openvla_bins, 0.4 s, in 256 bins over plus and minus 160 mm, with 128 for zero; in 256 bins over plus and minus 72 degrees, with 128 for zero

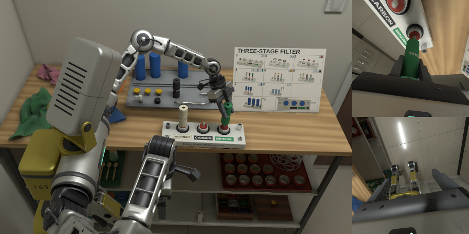R -36 229 955, -1 72 69, -1 69 -72, 110. L 216 -18 1387, 36 86 35, 68 -50 54, 35. Base. Camera 1938, 1 -72 -69

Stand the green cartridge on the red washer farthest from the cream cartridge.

128 128 128 128 128 128 255 128 132 134 128 127 127 57 128 128 128
